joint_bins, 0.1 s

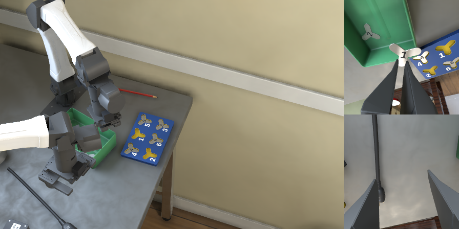R joints 50 30 69 82 90 49, 273 3 928, -1 -3 -100, -1 100 -3, 75. L joints 22 -10 116 62 89 -10, 279 218 927, 19 -10 -98, 53 85 2, 11. Camera 937 -555 2262, -30 54 -79, 86 51 3

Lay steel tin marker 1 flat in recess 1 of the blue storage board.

128 128 128 128 128 128 255 120 132 126 126 129 133 3
